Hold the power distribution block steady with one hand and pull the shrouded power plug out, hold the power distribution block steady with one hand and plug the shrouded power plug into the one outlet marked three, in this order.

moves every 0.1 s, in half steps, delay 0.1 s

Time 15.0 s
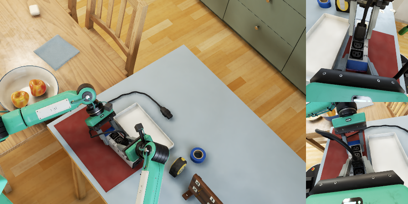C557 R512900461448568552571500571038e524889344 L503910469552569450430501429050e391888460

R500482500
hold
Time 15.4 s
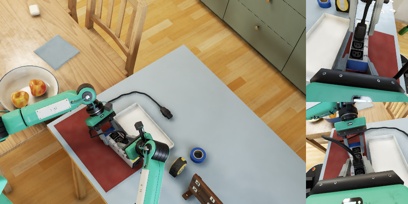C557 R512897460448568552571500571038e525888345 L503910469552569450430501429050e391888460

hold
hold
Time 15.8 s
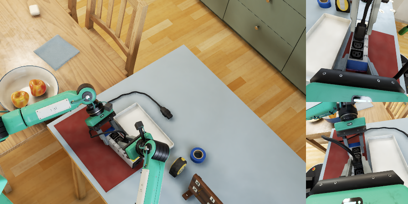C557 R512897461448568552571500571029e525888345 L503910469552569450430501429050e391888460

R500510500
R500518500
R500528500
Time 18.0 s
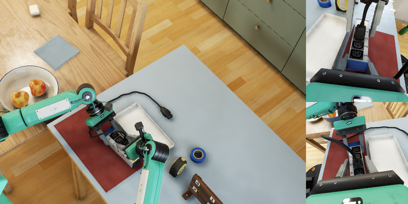C557 R512898461448568552571500571050e525888345 L503910469552569450430500429050e390888460

R519478475 L497494499
R529462464 L489480505
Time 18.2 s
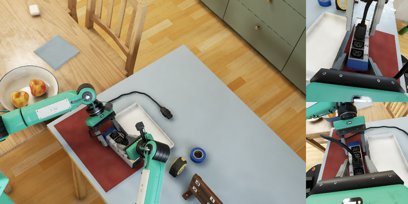C557 R513898460448568552571500571050e525888344 L503911469551570450430500428070e390888460

R535450458 L479466517
R536442460e524482486 L474448528
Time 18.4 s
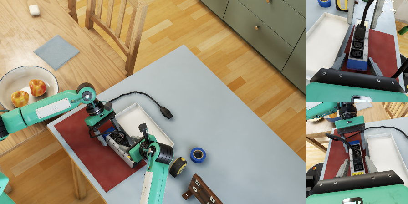C557 R516894457448568552571500571050e528887341 L502909470551570450430500428070e389888460

R533442466 L471434532
R522454476 L471424532e496474524
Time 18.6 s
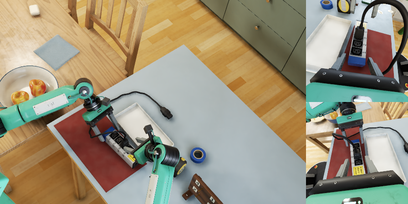C557 R521886451448568552571500571050e532884338 L499902474551570450430500428070e387884464

R513466485 L476424527
R503484492 L485440519
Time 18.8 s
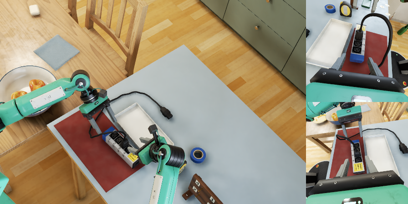C557 R523882449448568552571500571050e533883338 L496894477551570450430500428070e386882467

R501494497 L490460512
L495480504
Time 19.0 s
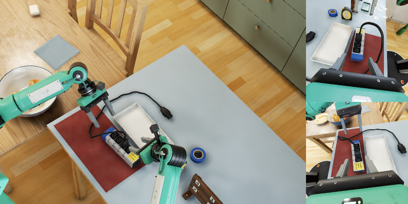C557 R524880449448568552571500571050e534882338 L495889479551570450430500428070e386881468

L498492501
hold
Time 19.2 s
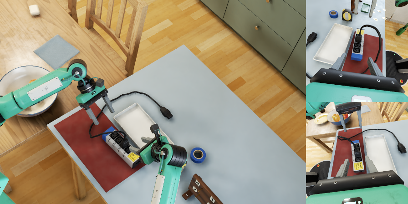C557 R524880449448568552571500571050e534882338 L494886480551570450430500428070e386879469

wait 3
R497498495 L498500496
hold
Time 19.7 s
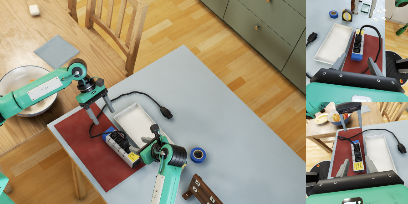C557 R524880449448568552571500571050e534882338 L494886480551570450430500429070e386879469

hold
hold
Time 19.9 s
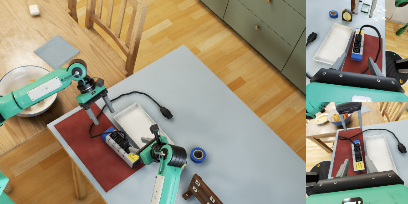C557 R524880448448568552571500571050e534883337 L494887479551570450430500429070e386880469

hold
hold
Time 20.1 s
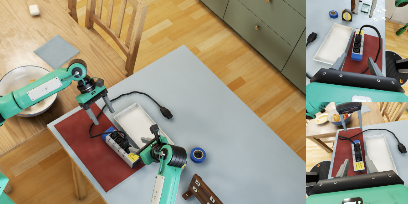C557 R524880448448568552571500571050e534883337 L494887479551570450430500429070e386880469

R497498499
hold
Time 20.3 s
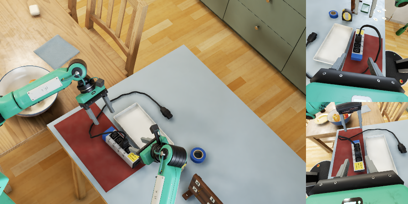C557 R524880448448568552571500571050e534883337 L494887480551570450430500429070e386880469

hold
hold
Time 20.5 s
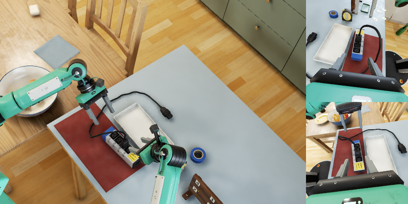C557 R524880448448568552571500571050e534883337 L494887479551570450430500429070e386880469

hold
hold
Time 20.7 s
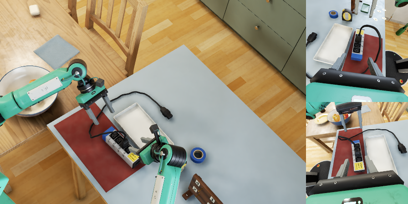C557 R524880448448568552571500571050e534883337 L494887480551570450430500429070e386880469

done
